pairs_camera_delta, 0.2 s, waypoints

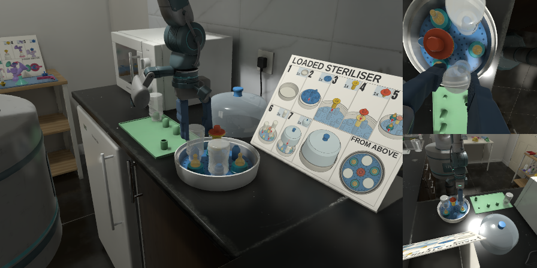R -37 0 873, 1 91 41, -91 17 -37, 48. Camera 458, -1 -91 -41

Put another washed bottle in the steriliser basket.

position x=+0 y=+0 z=+0 rotation rx=+0.1 ry=+0.0 rz=+0.0 grip=+11
